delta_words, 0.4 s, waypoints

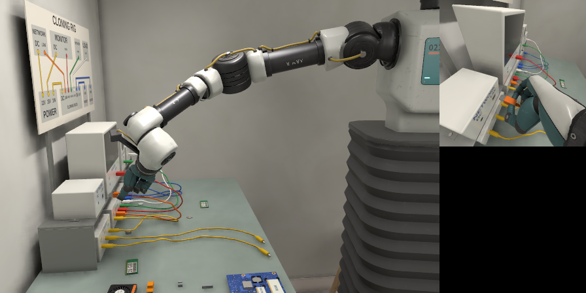R -266 330 890, -52 86 -4, -11 -2 99, 4, tips 19 33 107, 18 58 108, 6 45 62, -10 43 55, -22 42 50. Base. Camera 470, 0 21 98, 100 0 0

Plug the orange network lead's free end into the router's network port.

R left 6 near 2 ccw 3 close 4t501509496i502490494m500500500r501500500l500500499 B500500500
